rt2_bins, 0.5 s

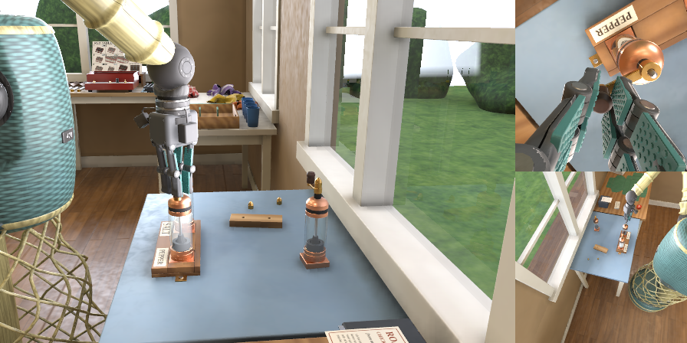R 521 -242 1007, 1 0 -100, 60 80 1, 14. Base. Camera 711 -1111 1310, -3 95 -30, 100 4 1

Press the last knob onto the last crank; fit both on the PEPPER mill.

0 128 128 128 127 127 128 172 128 128 128
